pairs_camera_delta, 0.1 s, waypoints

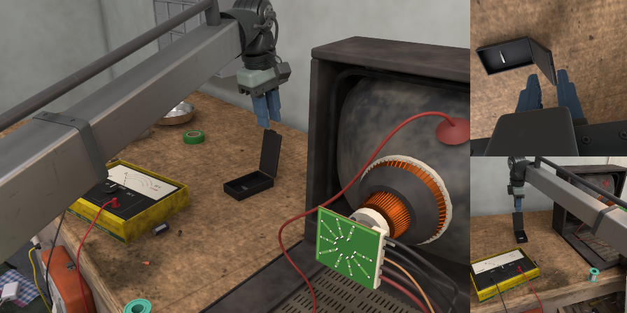R 73 -83 917, 18 83 52, 78 -44 44, 22. Camera 479, -4 -90 -43

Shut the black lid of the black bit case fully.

position x=+12 y=+6 z=+12 rotation rx=+0.2 ry=+0.2 rz=-0.3
